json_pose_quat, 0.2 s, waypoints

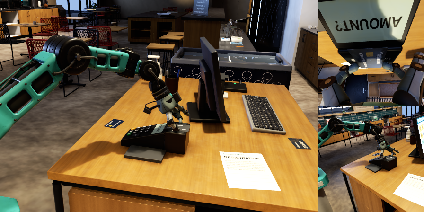R 509 -467 83, -4 -53 -85, 100 -5 -2, 46, tips 0 -33 108, 19 86 109, 0 29 109, -19 86 109. Camera -429 -573 517, 92 18 -36, 20 -98 2
{"arm": {"position": [0.509, -0.467, 0.083], "rotation": [0.184, 0.696, 0.663, -0.206], "gripper": 0.046, "thumb": [0.000, -0.033, 0.108], "index": [0.019, 0.086, 0.109], "middle": [0.000, 0.029, 0.109], "ring": [-0.019, 0.086, 0.109]}}

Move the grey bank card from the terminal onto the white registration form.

{"arm": {"position": [0.510, -0.467, 0.074], "rotation": [0.183, 0.696, 0.664, -0.204], "gripper": 0.031, "thumb": [0.000, -0.022, 0.105], "index": [0.019, 0.082, 0.112], "middle": [0.000, 0.013, 0.103], "ring": [-0.019, 0.082, 0.112]}}
